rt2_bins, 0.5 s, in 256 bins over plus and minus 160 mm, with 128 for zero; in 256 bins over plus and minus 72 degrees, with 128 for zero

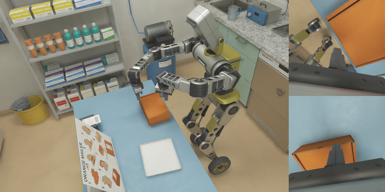R 554 -50 118, -1 0 -100, 0 -100 0, 0. L 386 43 124, -12 -10 -99, 73 -69 -2, 0. Base. Camera 757 1111 1165, -16 -73 -66, -95 30 -11

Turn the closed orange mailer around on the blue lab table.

0 140 146 124 128 128 128 244 112 82 120 137 118 141 254 128 128 128
